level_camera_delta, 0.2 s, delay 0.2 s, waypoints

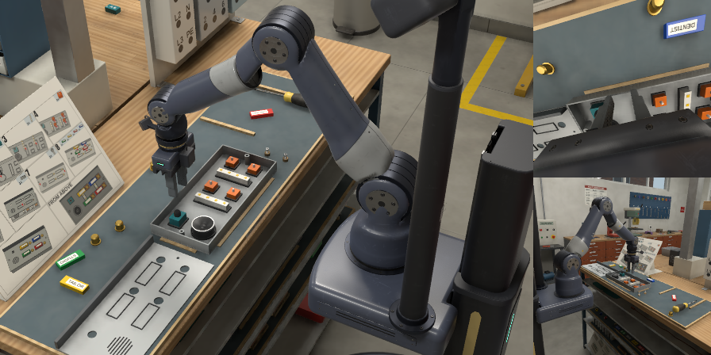R -220 1227 1442, 1 100 0, 41 -1 91, 33. Base. Camera 1293, -1 64 77, 100 2 0

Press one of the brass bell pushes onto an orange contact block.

R417502448499491501500 B500499500
